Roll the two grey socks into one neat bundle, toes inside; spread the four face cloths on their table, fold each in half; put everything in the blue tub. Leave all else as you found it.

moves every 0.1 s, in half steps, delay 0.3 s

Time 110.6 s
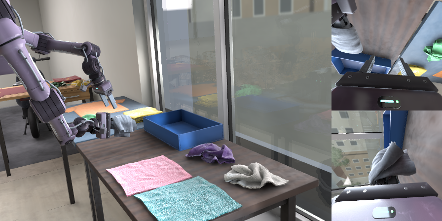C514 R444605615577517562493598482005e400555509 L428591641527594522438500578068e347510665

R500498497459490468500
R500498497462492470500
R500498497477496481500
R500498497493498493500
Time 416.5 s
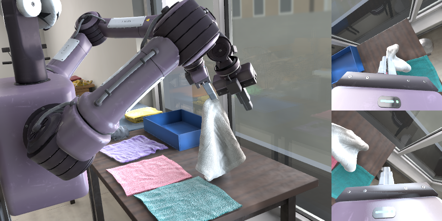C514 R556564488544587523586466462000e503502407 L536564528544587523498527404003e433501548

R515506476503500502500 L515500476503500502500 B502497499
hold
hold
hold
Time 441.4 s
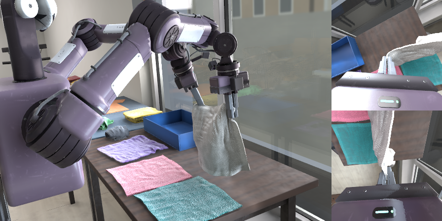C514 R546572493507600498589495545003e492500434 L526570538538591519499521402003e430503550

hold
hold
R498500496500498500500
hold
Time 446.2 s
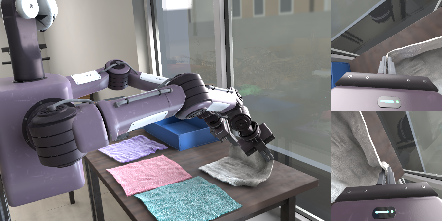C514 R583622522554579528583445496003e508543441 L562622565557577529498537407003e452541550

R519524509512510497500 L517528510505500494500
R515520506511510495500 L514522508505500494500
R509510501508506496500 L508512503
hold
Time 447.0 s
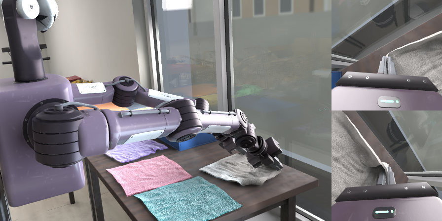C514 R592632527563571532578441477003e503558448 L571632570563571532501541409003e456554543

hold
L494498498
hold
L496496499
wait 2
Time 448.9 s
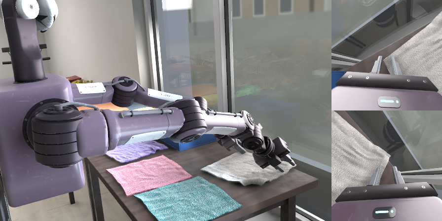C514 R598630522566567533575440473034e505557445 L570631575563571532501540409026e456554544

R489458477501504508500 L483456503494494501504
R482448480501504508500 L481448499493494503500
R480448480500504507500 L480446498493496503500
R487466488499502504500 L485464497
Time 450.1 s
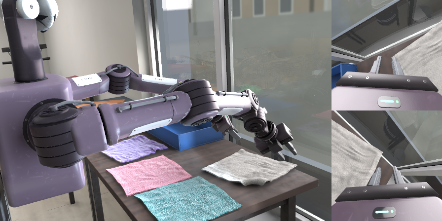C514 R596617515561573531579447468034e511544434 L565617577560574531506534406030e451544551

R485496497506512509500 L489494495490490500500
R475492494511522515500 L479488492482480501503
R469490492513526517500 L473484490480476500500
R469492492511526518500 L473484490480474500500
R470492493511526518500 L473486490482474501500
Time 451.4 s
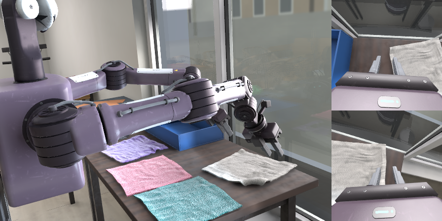C514 R584614513549584523567481428034e511543434 L554612573547585525544502410034e447541555

Re498532506 L497498498500500500500
Re495534506
Re495532506
R498498496502500501500e496530505
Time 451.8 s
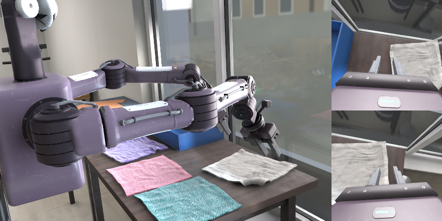C514 R581614513547586522563485423037e512548433 L552611572544586524550498413034e447540555

Re493534507
Re493534507
Re491530509
Re491530509 L497500498
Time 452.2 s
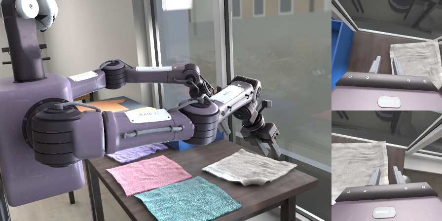C514 R582614513546586522563486423037e512555432 L552611572544586524550498414034e447540555

Re490532507
Re490530507
Re489530509
R491498499503506502500e487528511 L492496497496496499500
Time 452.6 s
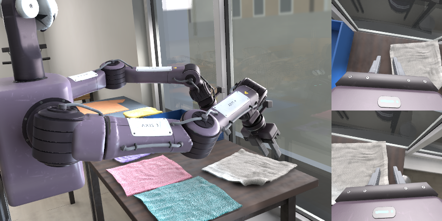C514 R582614513546586522563486423037e511563432 L552611572544586524550498413034e447540555

R482498497507516510500e490516510 L481492491487486501500
R474496496509524514500 L472492487483476503500
R471498496507528515500 L468492486485472504500
R471500496507528515500 L466490485485472504500
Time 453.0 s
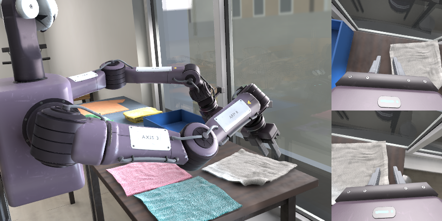C514 R581614513546586522562487422037e509570432 L552611572544587523551497414034e447540556

R469500495507530515500 L465490487485472504500
R468500496505530514500 L465492484486472505500
R468502496505530514500 L463492483486472505500
R469502495507530515500 L463492483486472505500
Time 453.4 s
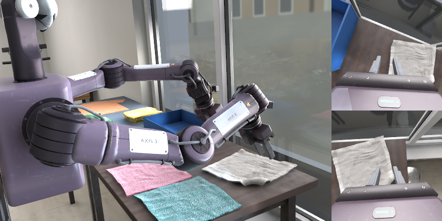C514 R576614513540590519545498411037e507572435 L546609570538590520567488427034e445540557

R471502496507528515500 L465492484486472505500
R472502497505528514500 L466492483486472505500
R472504497504530515500 L466494483485472504500e500490500
R475504497505530516500e487506518 L467496484485472504500e497484500
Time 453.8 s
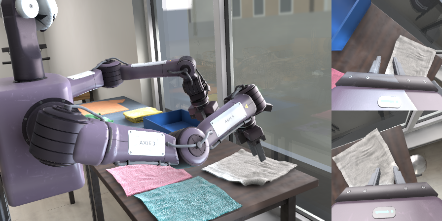C514 R570615512535593515526506404037e504573439 L539608567532593518580484442034e443539559

R478502496507528515500e485512514 L471496486486472505500e499484494
R479504495505530514500 L473498486488472506500e502488494
R484504495502532511500 L476496485491472506500e507486490
R482506497499530512500 L477498488493472507500e508488489
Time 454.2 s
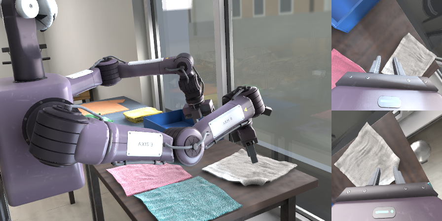C514 R564616512526596512499512401037e502574443 L531607563525596513592481466034e441537561

R482506497499530512500 L478498489493470507500e513486485
R482508497500532510500 L479498488493470507500e515484483
R485510494499532509500 L479498488493472507500e515486483
R486512495497530510500e504484505 L479498488491472509500e515488483
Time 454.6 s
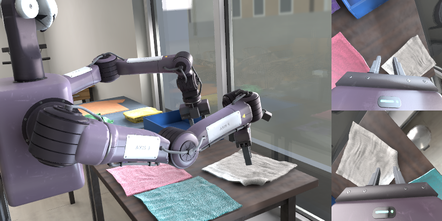C514 R561618512519598508475512404037e499574446 L526606561518598510598484489034e440534560

R487512498499530512500e505482504 L481498489491470509500e515490483
R488512496500532510500e503488502 L483498490493470507500e515490483
R488516496500532510500e502492501 L483500490493470507500e512492484
R489516495500530510500 L484498491493470507500e515494483
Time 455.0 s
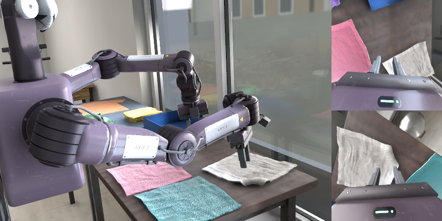C514 R558620512513599504454509411037e498573448 L522607559511599508599488509034e442530558

R491516496499530512500 L486498492493470507500e516494482
R492514497499526509500 L489498492494476505500e513496485
L494498495498490503500e511500488
hold
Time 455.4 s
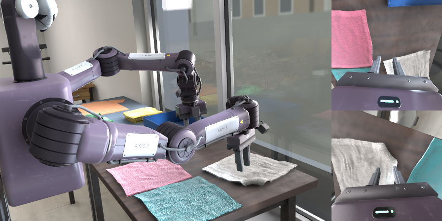C514 R557624512505600501434504425037e498573449 L519607557504600503594495533034e443527556

L497498498500500500500
hold
hold
hold
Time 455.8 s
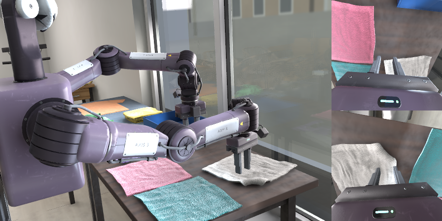C514 R556626512500600500424500435037e498572449 L517607557500600500589500545034e443526555

R495496494 L498500496
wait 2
L498498496
hold
R494498495
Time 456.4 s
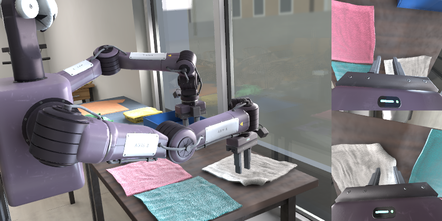C514 R556626512500600500424500435037e498572449 L517607557500600500589500545034e443526555

R490510497
R486524499
R486530499
R488526499
R492520497
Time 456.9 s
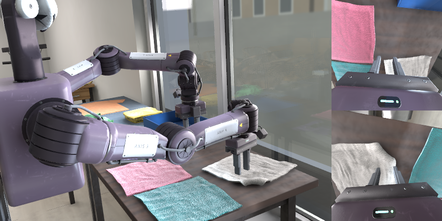C514 R555628512500600500424500435037e498573449 L518607556500600500589500545034e443526555

R494518495
R494514495
R495508496500500500490
R494504495
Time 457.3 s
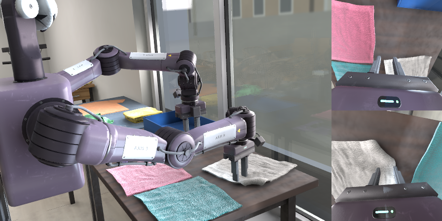C514 R553634513500600500424500435037e497575449 L518607556500600500589500545034e443526555

R491500491502500501490
R488500489
R485500487500500500490
R484500488500500500490
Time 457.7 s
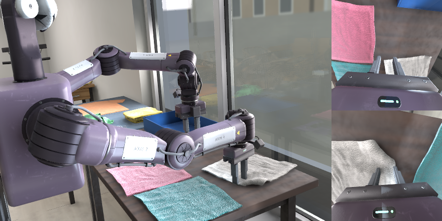C514 R553636513500600500424500435037e497576448 L517606556500600500589500545034e444526555

R487500491499500502490
R493500493499500502493
R495500494
R496500495500500500495
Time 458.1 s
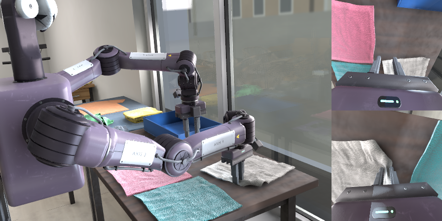C514 R551635511501600500424501435017e495580448 L518607556500600500589500545034e444526555

R495500496500500500495
hold
hold
hold
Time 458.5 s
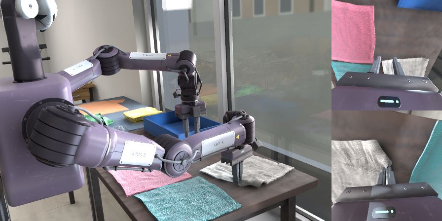C514 R551636511500600500424500435005e495580448 L517607556500600500589500545034e444526555

R496500495500500500490
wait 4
R496486502495500496500
R499472509490500493500
R499462512488500489500
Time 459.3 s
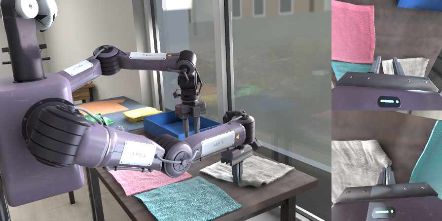C514 R551636511500600500424500435004e495580448 L517607556500600500589500545034e444526555

R499462512488500489500
R499464512488500489500
R500464510490500490500
R497464510490500490500
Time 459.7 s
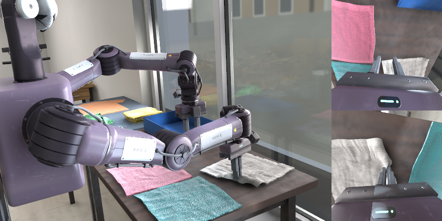C514 R551632512504600495423499436004e495577450 L518607556500600500589500545034e444526555

R497464510488500489500
R499464509488500489500
R499466509490500490500
R498478503
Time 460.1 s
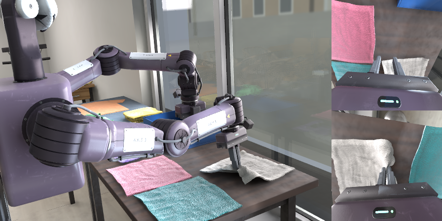C514 R552623516513598485423500436004e495569454 L518607556500600500589500545034e443526555

hold
R497498493500500500500
hold
hold
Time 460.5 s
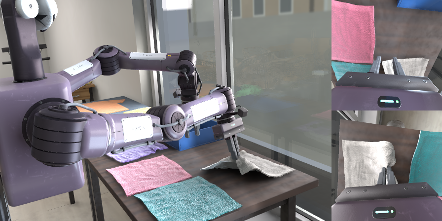C514 R552617519519596478423500436004e493562458 L517607556500600500589500545034e443526555

hold
hold
R493498493
hold
R494498491
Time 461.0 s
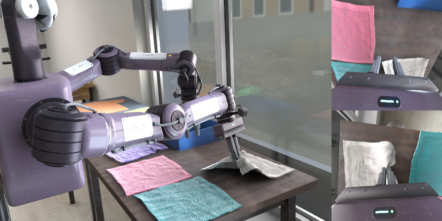C514 R553617519519596477423500436004e493561458 L518607556500600500589500545034e444526555

hold
hold
hold
R501486496504500501500
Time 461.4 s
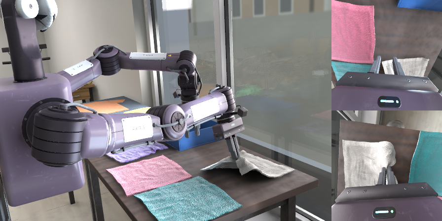C514 R552617519519596477423500436004e493562458 L518607556500600500589500545034e443526555

R507474497508500503500
R508468499509498504500
R508468499510498503500
R508468499510500503500
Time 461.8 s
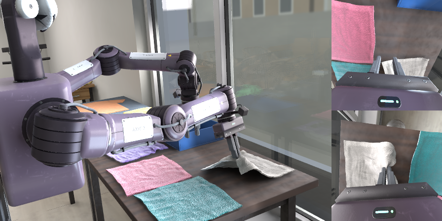C514 R553615519518596479423501436004e494562458 L518607556500600500589500545034e443526555

R508470499509500504500
R508470499509500504500
R508470499509500501500
R502482497507500500500
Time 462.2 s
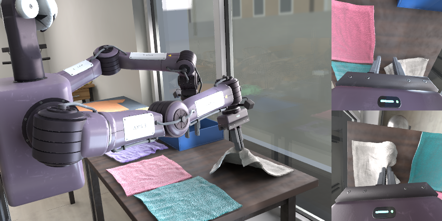C514 R556610520516598486424503435004e495559457 L518607556500600500589500545034e443526555

hold
hold
hold
hold
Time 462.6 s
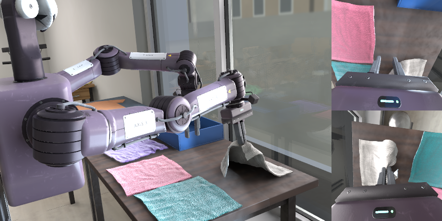C514 R558604521514599492424505436004e497555456 L518607556500600500589500545034e443526555

hold
hold
hold
hold
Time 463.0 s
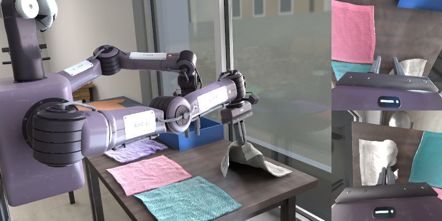C514 R558604521514599492424505436004e497556456 L518607556500600500589500545034e443526555

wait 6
R504498481502500501500 L506504482494500498503e509502491
R512498467505500504500 L515510469489500495500e510500490
R514500463505500506500 L517512466489500495500e507500490
R513502465504500505500 L516510465487500493500e507504493
R511498468505498504500 L516510465487500493500
R511500468505500504500 L516510467487500493500
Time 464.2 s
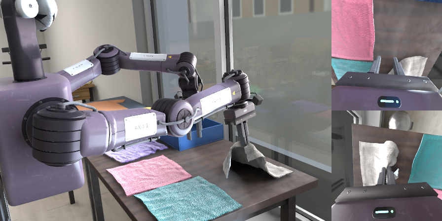C514 R560604517512599494424505436004e498557454 L520608553503600495589500545034e444526554

R510502470504500505500 L516512467487500493500
R511506471 L516512467487500493500
R511510471503500502500 L516512465486500492500
R507514473505500504500 L515510466487500493503
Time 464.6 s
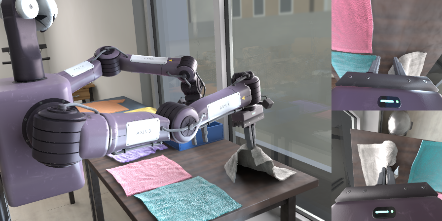C514 R564605512509600497424505436004e501560451 L524611546507599486589500545037e444527554

R507518473 L516510467487500493500
R509520474503500502500 L517510466487500493500
R508522476505500504500 L516512465487500493500
R506522477 L515510469487500493500
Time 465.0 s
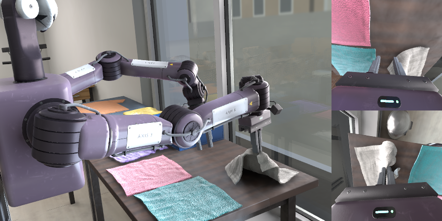C514 R567608506506600499424504436004e503561448 L528614538512596476589500545037e445532556

R502512484502500501500 L507506480
R496502492
L497498498
hold
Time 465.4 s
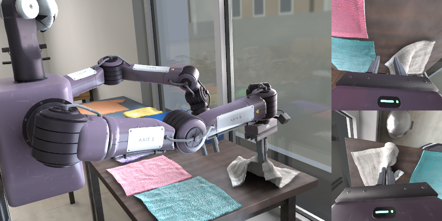C514 R570613502504600501423504436004e504564445 L532616532516593467589500545040e445536556

hold
hold
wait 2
R496496499
hold
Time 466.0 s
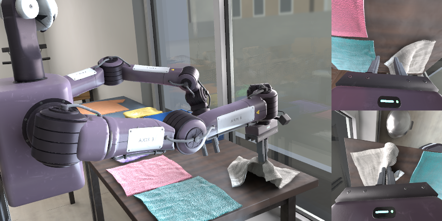C514 R570613502503600501423503436004e504564444 L532617532517593467589500545040e445537556

hold
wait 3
L498500496500498500500
L497500488500486500500
L496500478501474498500
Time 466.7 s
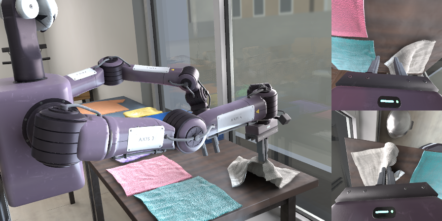C514 R570613502503600501423503436004e504564444 L532616531517593467589500545040e445537556

L499500474503470500500
L500498476502470501497
L500500476502470501497e504506498
L502502474503470500500e505506496
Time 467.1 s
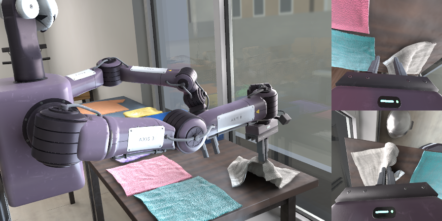C514 R570613502503600501423503436004e504564444 L532617528521593470583500556040e444538558

L502502474501470498497e506506495
L503502475500470500500
L505500476503470500500
L505502476503470500500
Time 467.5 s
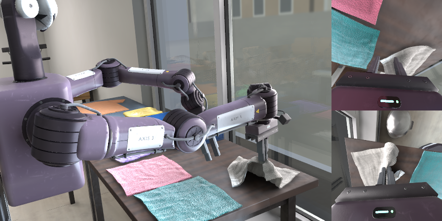C514 R570613502503600501423503436004e504563444 L533617524526593476569499572040e443539559

L506504477502470501500
L506504477502470501500
L506504477501470498500
L508502479501470498500
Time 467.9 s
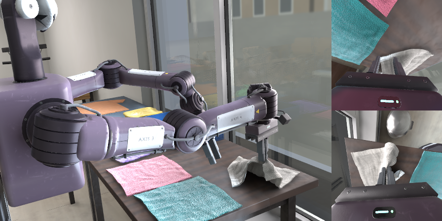C514 R570613502503600501423503436004e504564444 L535618518532594485548498588037e444540558

L509502477502472501500
L511504478502470501500
L510506480502470501500
L511506481503470500500
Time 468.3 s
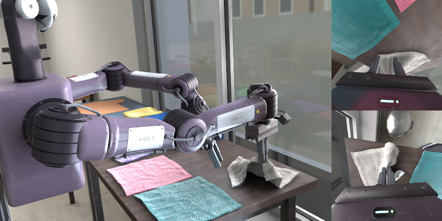C514 R570613502503600501423503436004e504564444 L537619514534594492529497596037e448542554

L511506481503470500500
L512506479503470500500e527504456
L514506481502470501500e529504450
L514506481500470500500e525504452
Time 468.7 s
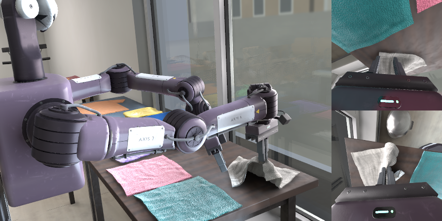C514 R570613502503600501423503436004e504564444 L540621509534594503503496600037e454543547

L514508481501470498500e525508449
L515506483503472500500e523510445
L507504490502484501500e515510462
hold
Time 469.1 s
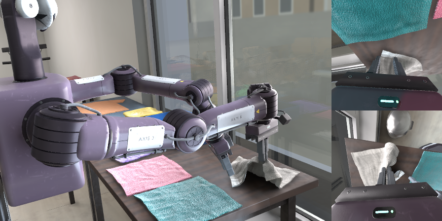C514 R570613502503600501423503436004e504563444 L543623505532594511480495598037e459544538

hold
hold
hold
hold
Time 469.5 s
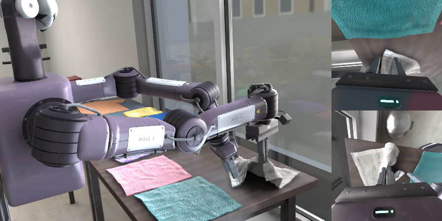C514 R570613502503600501423503436004e504563444 L545624503530594515470494595037e463545530

L499498502
hold
hold
hold
L505512511498514499500
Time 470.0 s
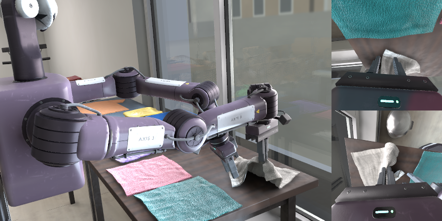C514 R570613502503600501423503436004e504563444 L545624504530594515470494595037e462545531

L513526519497528498500
R493498500 L515532521494534498500
L513530517494534498500
L508524513496534499500
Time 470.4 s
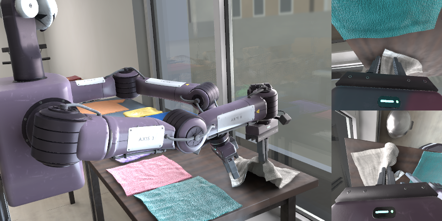C514 R570613502503600501423503436004e504563444 L546625504531594514475495597037e462546532

L503520507496532499500
L499518502496520499500
L497516500498506499490
L497508498
